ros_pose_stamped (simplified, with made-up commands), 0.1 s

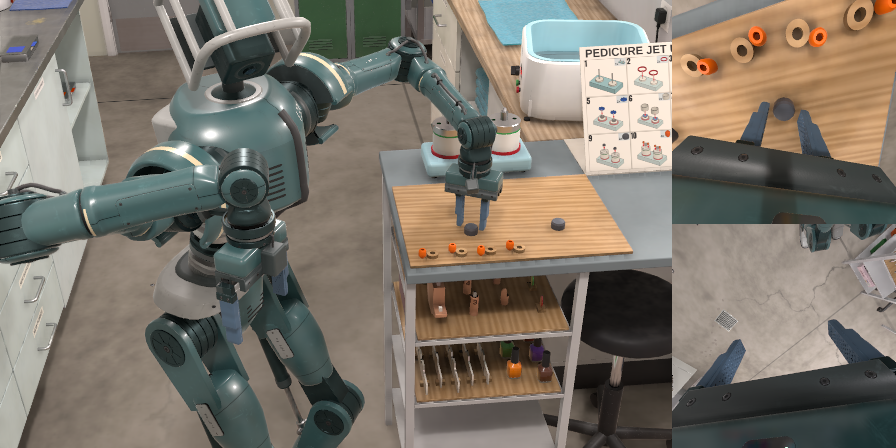R 299 -376 291, 0 0 -100, 0 100 0, 110. L 357 351 36, -1 -1 -100, -100 -6 1, 38. Base. Camera 873 -1181 1040, -41 74 -53, 89 46 -4
right_pose: {position: {x: 0.2994, y: -0.3759, z: 0.2914}, orientation: {x: 0.000, y: -1.000, z: 0.001, w: 0.000}}
right_gripper: {position: 0.1100}
left_pose: {position: {x: 0.3570, y: 0.3505, z: 0.0357}, orientation: {x: 0.727, y: -0.686, z: 0.001, w: 0.005}}
left_gripper: {position: 0.0385}
base: {forward: 0.0000, left: 0.0000, turn_left: 0.000}

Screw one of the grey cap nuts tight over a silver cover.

left_pose: {position: {x: 0.3568, y: 0.3506, z: 0.0248}, orientation: {x: 0.727, y: -0.686, z: 0.001, w: 0.004}}
base: {forward: -0.0001, left: 0.0002, turn_left: 0.000}
